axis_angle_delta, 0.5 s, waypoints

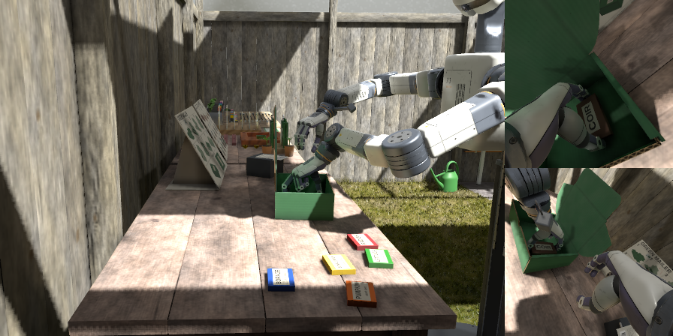R 526 -263 149, 21 15 -97, 80 55 26, 47, tips 15 16 124, 24 78 125, 6 78 125, -10 40 66, -21 39 59. L 567 -63 23, 0 0 -100, -99 11 0, 86, tips 15 4 124, 24 -96 125, 6 -97 125, -10 -42 56, -22 -42 51. Base. Camera 789 1378 428, -4 -98 -21, -100 4 0

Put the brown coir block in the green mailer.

right position: 0.0 0.0 0.0; gripper: 4.7; thumb: 0.0 0.1 0.0; index: 0.0 0.0 0.0; middle: 0.0 -0.1 0.0; ring: 0.0 0.0 0.0; little: 0.0 0.0 0.0
left position: 0.0 0.0 -0.4; rotation: -0.34 -0.93 0.14 0.1; gripper: 7.2; thumb: 0.1 -0.2 0.0; index: 0.0 0.1 0.0; middle: 0.0 0.1 0.0; ring: -0.1 -0.1 -0.1; little: 0.0 0.0 0.0
base: 0.0 0.0 0.0
